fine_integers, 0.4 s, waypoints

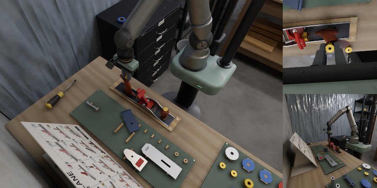R 425 -168 953, 0 0 -100, 0 -100 0, 18. Base. Camera 846 237 1639, -46 -34 -82, -62 78 3
42528,-16766,95336,-31389,-19,68,1845,0,0,0

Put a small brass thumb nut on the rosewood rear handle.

42496,-16770,95312,-31428,-22,122,3345,-3,-12,-4
